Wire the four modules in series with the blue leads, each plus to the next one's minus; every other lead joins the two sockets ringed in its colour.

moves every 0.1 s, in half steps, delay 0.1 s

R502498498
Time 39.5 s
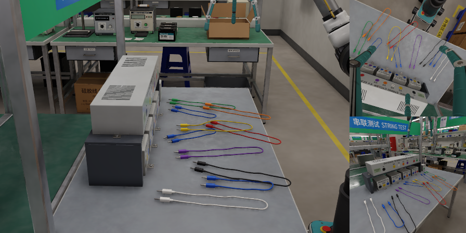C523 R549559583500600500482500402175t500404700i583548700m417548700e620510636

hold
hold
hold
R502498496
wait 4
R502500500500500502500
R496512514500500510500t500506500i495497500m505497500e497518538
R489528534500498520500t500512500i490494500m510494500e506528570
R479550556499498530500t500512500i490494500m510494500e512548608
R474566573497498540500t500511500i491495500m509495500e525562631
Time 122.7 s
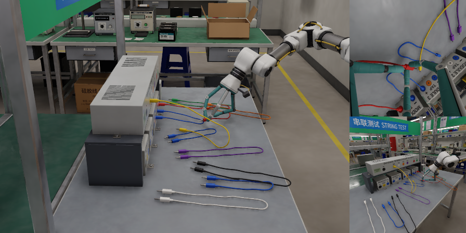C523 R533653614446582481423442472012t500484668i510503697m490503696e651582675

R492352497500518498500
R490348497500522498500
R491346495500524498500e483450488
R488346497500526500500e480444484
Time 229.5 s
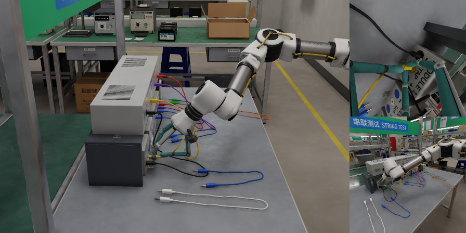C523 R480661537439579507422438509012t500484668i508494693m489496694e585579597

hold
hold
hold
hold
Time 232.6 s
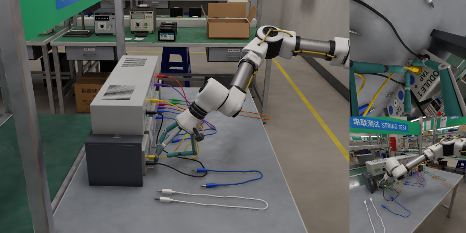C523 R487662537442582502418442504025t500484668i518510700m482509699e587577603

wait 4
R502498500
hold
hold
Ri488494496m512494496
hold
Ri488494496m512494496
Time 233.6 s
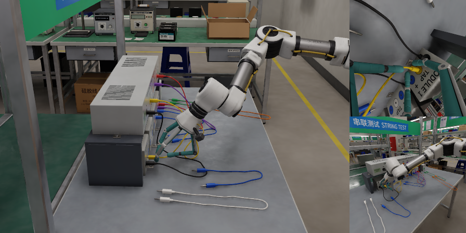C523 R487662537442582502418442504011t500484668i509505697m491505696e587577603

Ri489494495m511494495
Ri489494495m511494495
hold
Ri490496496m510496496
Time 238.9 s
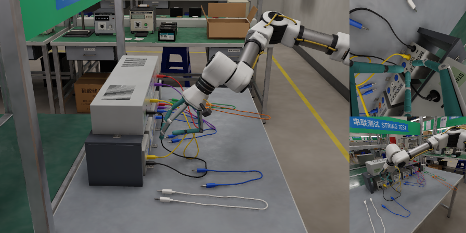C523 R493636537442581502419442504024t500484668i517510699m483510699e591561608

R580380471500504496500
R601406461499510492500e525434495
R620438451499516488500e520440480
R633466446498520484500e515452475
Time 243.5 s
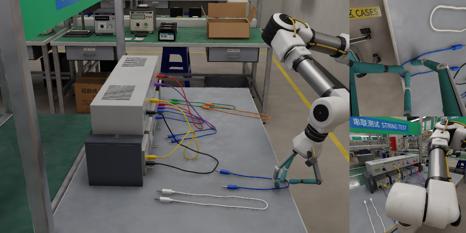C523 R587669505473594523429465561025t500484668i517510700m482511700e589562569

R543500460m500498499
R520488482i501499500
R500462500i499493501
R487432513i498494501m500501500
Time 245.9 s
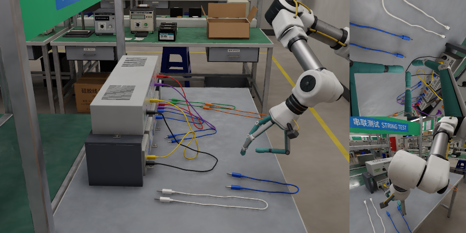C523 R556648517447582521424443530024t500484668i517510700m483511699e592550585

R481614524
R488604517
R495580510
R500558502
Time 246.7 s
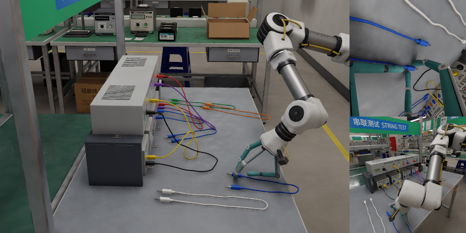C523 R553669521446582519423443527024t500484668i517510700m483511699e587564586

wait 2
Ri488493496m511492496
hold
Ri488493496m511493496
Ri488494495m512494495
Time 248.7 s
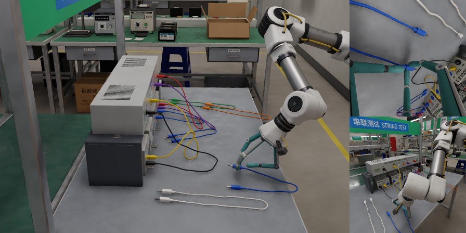C523 R552660531445582517422443525012t500484668i510503696m490503696e590557596

R476454626500488500500e548470650
R471468634500486500500
R461480637502484500500
R451488631502482500500e562558668
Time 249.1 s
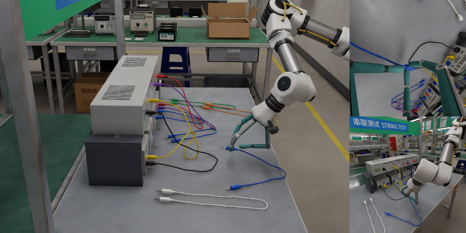C523 R546655551444582513420443519012t500484668i510503696m490503696e598554620

R432494623502482500500e559578653
R413500609502482500500e554574627
R392506585502484500500e536550576
R375506557502484502500e515526532
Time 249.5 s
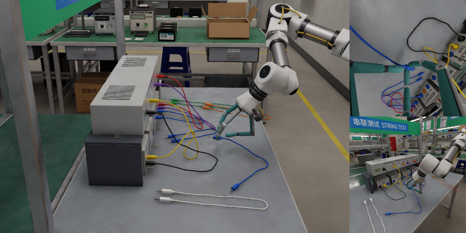C523 R533656567444582508418443511012t500484668i510503696m490503696e606563640

R366508529500484502500e492518497
R360512511500486502500e475518473
R360516493500488502500e459522451
R363518483500492502500e452528440
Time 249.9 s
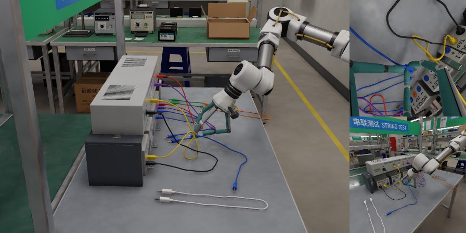C523 R511658569443582504418443505012t500484668i510503696m490503696e604566637

R380518475e453528436
R402514475e458524439
R430510478
R452504483
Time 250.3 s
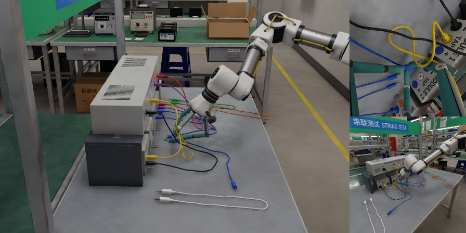C523 R496661566443582503418443504012t500484668i510503696m490503696e597569628

R471502489
hold
hold
hold
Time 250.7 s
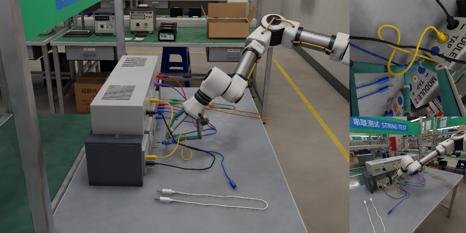C523 R493661565443582503418443504012t500484668i510503696m490503696e595570625

hold
R502498498
R500498498500498500500
R492498499
R480498500500496498500
R474498499500494498500
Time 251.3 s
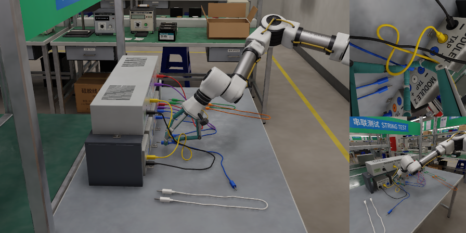C523 R491661565443582502418443503012t500484668i510503696m490503696e595570624

R474498499500492496500
R476496499
R480496500
R482496498
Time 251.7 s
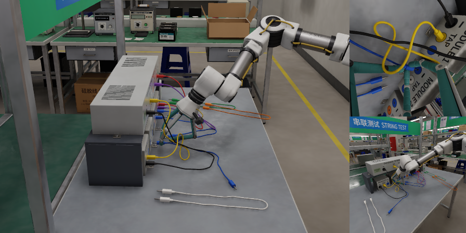C523 R488661565444583500417444501012t500484668i510503696m490503696e594571622

R484498498
hold
hold
R498496498
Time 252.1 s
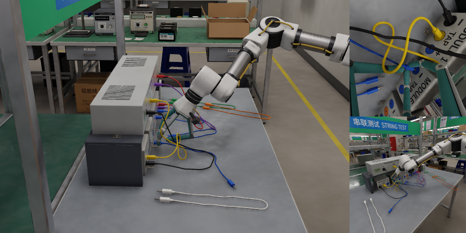C523 R485662565444583500417444500012t500484668i510502696m490502695e593572621

hold
hold
hold
Ri483494494m517494495
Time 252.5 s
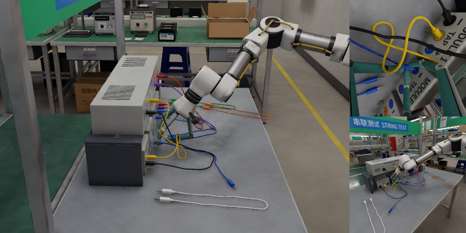C523 R485661565444583500417444501011t500484668i510502696m490501695e593572621

Ri474490488m526490488
Rm525491488
Ri474494488m525495488
Ri475497489m524498489
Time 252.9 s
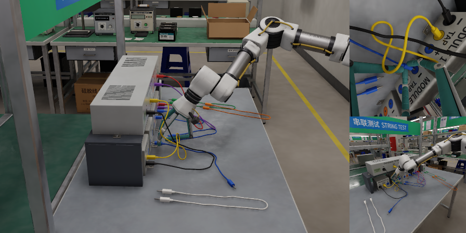C523 R485661565444583500417444501011t500484668i510497695m491496694e593572621

Rm524499490
hold
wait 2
R496496502
R490494501
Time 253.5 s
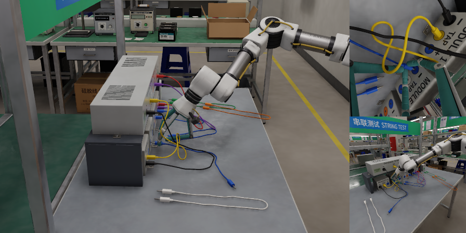C523 R485661565444583500417444501011t500484668i510497695m491496694e593572621

R480492502
R474492501e489504477
R466490502
R464490500
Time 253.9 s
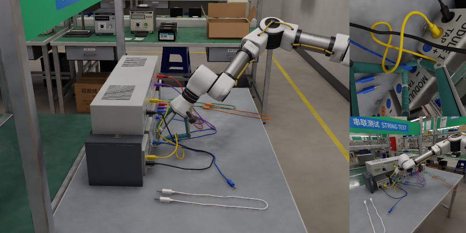C523 R481661565444583500417444500013t500484668i510494694m491494693e592572619

hold
R480494500
hold
hold
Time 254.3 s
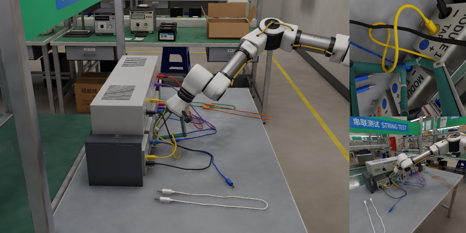C523 R479660565445583500417445501015t500484668i510491693m491491692e591572617

hold
R508498499
R520502498
R522502498
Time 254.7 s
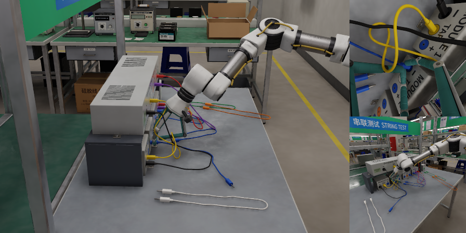C523 R480660565444583500417444501014t500484668i510493693m491493693e592572618

hold
hold
hold
R506498499
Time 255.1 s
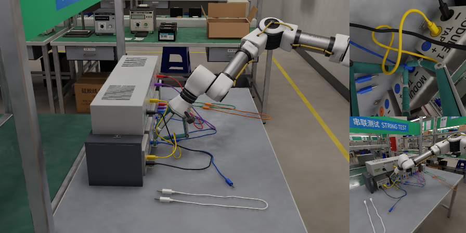C523 R481661565444583500417444501011t500484668i510498695m491498694e592572619

hold
Ri507505500m492505500
Ri512507498m488507498
Ri511506496m489505496
Ri512507500m488507501
Ri502505504m498505505
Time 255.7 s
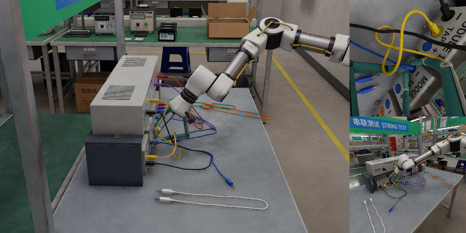C523 R482661565444583500417444501025t500484668i520504692m481504691e592572619

Ri496503505m504503505
Ri494502505m506501505
Ri496501503
Ri498501502m501501502
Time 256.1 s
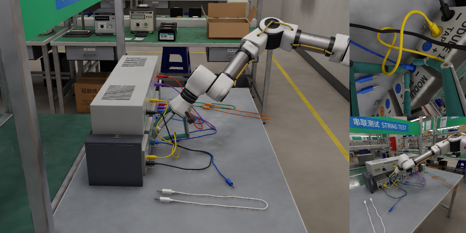C523 R482661565444583500417444501026t500484668i519509698m482509698e592572619

hold
hold
R514478498
R527454497e513468513
R543416495
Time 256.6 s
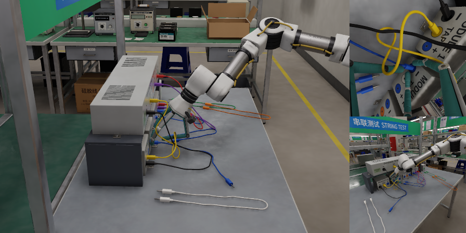C523 R483659565444583500417444500025t500484668i518510700m482510699e593571620

R555388494
R561368493500496500500e538428536
R561362493500490500500e542424537
R560368488500478500500
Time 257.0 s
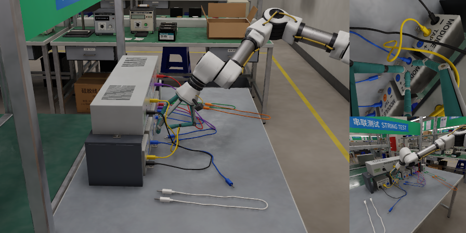C523 R490644565444583500417444500025t500484668i518510700m482510699e599559626

R552394486500472500500
R536434488
R517468492500486498500
hold
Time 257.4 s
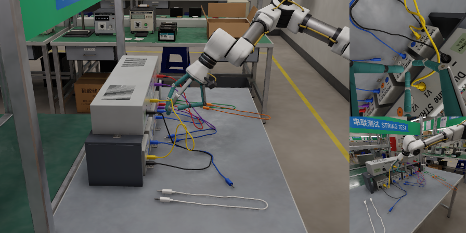C523 R497629563444582493418443490024t500484668i517510700m482510699e604553631

R502494496
hold
hold
hold
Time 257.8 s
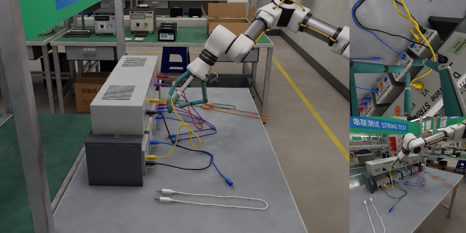C523 R498628562445583492418444488024t500484668i517510700m482510699e604553631

hold
hold
hold
hold
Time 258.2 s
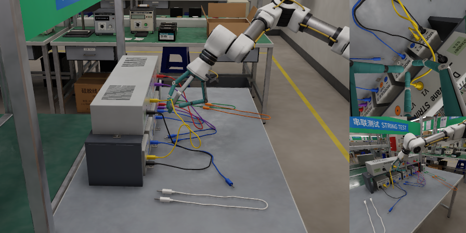C523 R498628562445583492418444488024t500484668i517510700m482510699e604553631

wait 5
R511478495
R523458489500498500500
R543438477500488500500
R560432462500476500500
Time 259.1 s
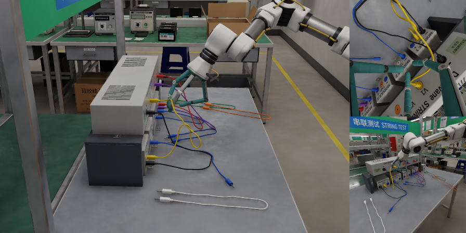C523 R499625562445583491418444488024t500484668i517510700m482510699e606551632

R568444453500464500500e529480527
R570460445500456500500e527486527
R566478447500452500500
R562490447500450502500
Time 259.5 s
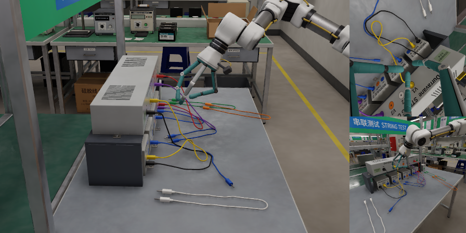C523 R510617553448583480422444471025t500484668i517510700m482510699e610548636

R558498448500450502500
R554504450500450500500
R552508451500450500500
R549512453500450500500
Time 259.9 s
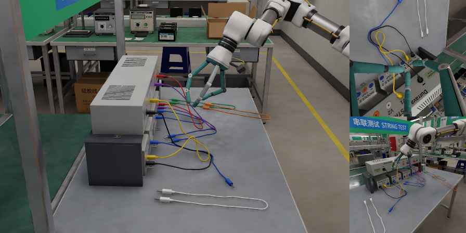C523 R518617546453582468432443454025t500484668i517510700m482510699e611550639

R547518455500450500500e497524512
R545522455500448500500e491528507
R543526454498450500500e491530507
R543532456498450500500e485538504
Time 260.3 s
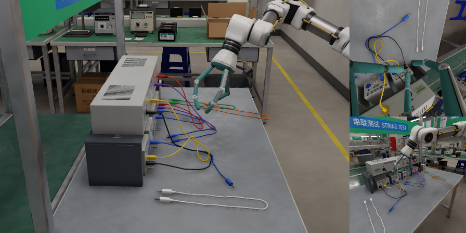C523 R527620537465582456449443435025t500484668i517510700m482510699e611554640

R541538458498450500500e482540500
R539542458500450500500
R539550458500450500500
R537556458500450502500
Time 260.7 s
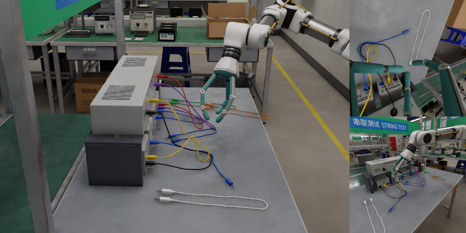C523 R533627531478582448467443425025t500484668i517510700m482510699e608559640

R539564458500450502500
R541570456500450502500
R539566458500460500500e472546479
R534558464500472500500
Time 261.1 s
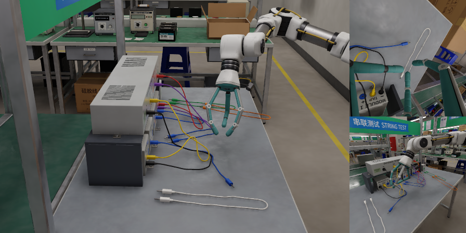C523 R540637524492582443488443419025t500484668i517510700m482510699e603568637

R525538475500484500500
hold
R507508493
hold
